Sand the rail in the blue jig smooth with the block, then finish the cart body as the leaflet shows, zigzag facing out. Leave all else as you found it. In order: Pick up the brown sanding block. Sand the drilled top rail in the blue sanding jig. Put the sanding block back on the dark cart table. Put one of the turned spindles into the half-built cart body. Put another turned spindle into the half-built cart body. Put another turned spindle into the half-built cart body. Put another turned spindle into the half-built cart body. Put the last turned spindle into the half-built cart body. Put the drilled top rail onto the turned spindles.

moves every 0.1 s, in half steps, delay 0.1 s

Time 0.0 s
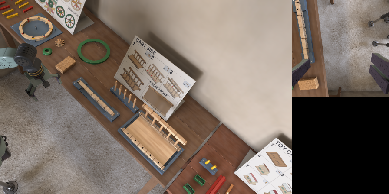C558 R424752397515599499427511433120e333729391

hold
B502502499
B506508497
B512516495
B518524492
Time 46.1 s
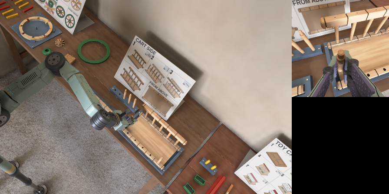C558 R529778377561570536551500414010e434739425

R566498414
R566498414
R567496412
R564498418
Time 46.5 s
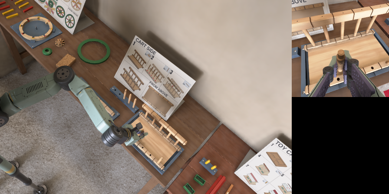C558 R543778360561570536551500414010e447740406

R555502431
R543512448
R531522464
R516528481
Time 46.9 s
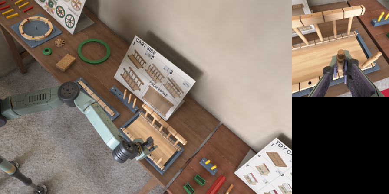C558 R554778345561570536551500414010e454743387

R508528493
R504520497
R503508499
hold
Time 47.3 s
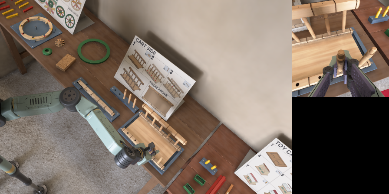C558 R557783342562570536550500414010e455746384

hold
hold
R499504502
R497508501
R498514499
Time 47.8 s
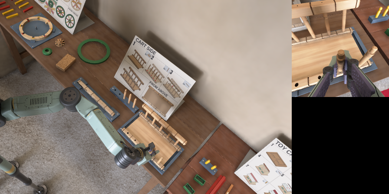C558 R557784342562570536550500414010e455746384

R500518500
R500520500
R499520502
R500512500
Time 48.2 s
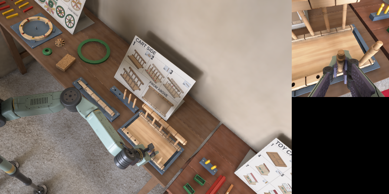C558 R556788342562570536550500414010e456747385

R500508500
hold
hold
R500502500
hold
hold
hold
R500500500
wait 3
R500500500500500500513
hold
